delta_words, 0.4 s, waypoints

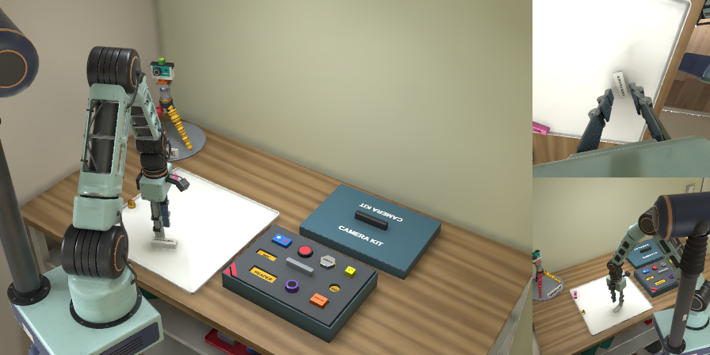R -291 1231 1445, 0 100 0, -18 0 -98, 38. Base. Camera 1307, 0 59 80, 100 1 0

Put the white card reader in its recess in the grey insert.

R left 1 down 41 cw 1 B500500500
